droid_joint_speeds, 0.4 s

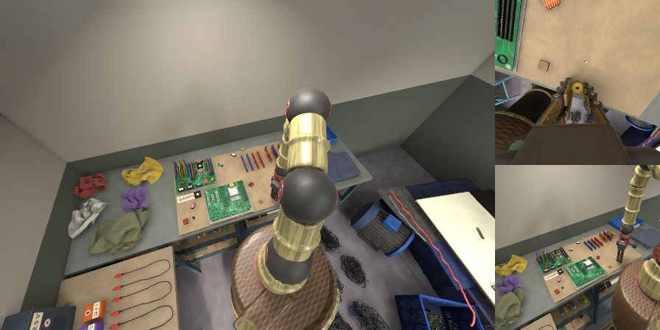R joints 47 22 46 104 0 8 -50, 310 -299 63, 0 0 -100, 5 -100 0, 22. Torso joints 412. Base. Camera 33 141 1044, 46 -37 -81, -63 -78 0

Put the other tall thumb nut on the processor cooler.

[0.00, -0.02, -0.01, 0.01, 0.00, 0.01, 0.00, 1.00, 0.000, 0.000, 0.000, 0.000]
